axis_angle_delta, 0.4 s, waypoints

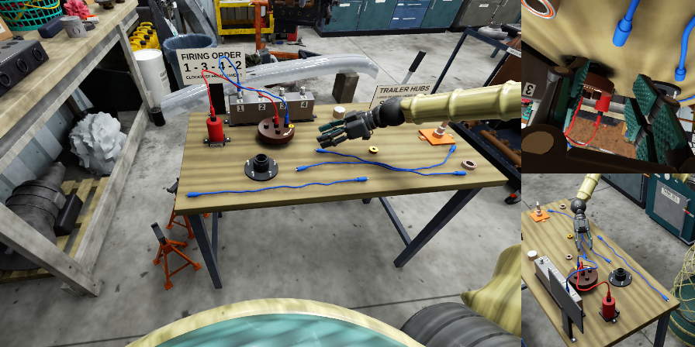R 738 -455 78, 44 69 -58, -84 55 1, 52. Base. Camera 127 -25 618, 66 -20 -72, -29 -96 0

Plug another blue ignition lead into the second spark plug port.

position: 0.0 0.0 -2.2; rotation: -0.42 -0.54 0.73 0.8; gripper: 3.5
base: 0.0 0.0 0.1
